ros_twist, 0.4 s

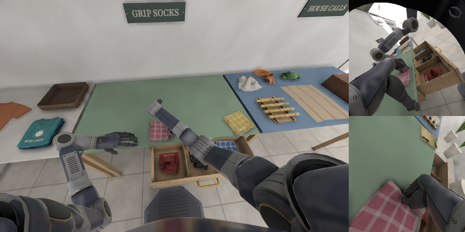R 525 -36 816, 0 17 -99, -1 -99 -17, 1, tips 14 35 126, 20 52 126, 4 50 126, -13 47 122, -27 49 110. L 370 210 918, 6 -42 -91, -11 90 -42, 96, tips 15 18 120, 21 -108 123, 4 -112 122, -12 -113 118, -28 -110 98. Base. Camera 108 -8 1491, 61 -7 -79, -12 -99 0

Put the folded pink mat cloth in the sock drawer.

right_twist: {linear: {x: 0.000, y: 0.001, z: 0.000}, angular: {x: 0.00, y: 0.00, z: 0.00}}
right_gripper: {position: 0.000}
right_thumb: {thumb_x: 0.005, thumb_y: 0.019, thumb_z: -0.012}
right_index: {index_x: -0.001, index_y: -0.013, index_z: -0.007}
right_middle: {middle_x: 0.000, middle_y: -0.005, middle_z: -0.005}
right_ring: {ring_x: 0.000, ring_y: 0.000, ring_z: 0.000}
right_little: {little_x: 0.000, little_y: 0.000, little_z: 0.000}
left_twist: {linear: {x: 0.000, y: 0.000, z: 0.000}, angular: {x: 0.00, y: 0.00, z: 0.00}}
left_gripper: {position: 0.096}
left_thumb: {thumb_x: 0.000, thumb_y: 0.000, thumb_z: 0.000}
left_index: {index_x: 0.000, index_y: 0.000, index_z: 0.000}
left_middle: {middle_x: 0.000, middle_y: 0.000, middle_z: 0.000}
left_ring: {ring_x: 0.000, ring_y: 0.000, ring_z: 0.000}
left_little: {little_x: 0.000, little_y: 0.000, little_z: 0.000}
cmd_vel: {linear: {x: 0.000, y: 0.000}, angular: {z: 0.000}}
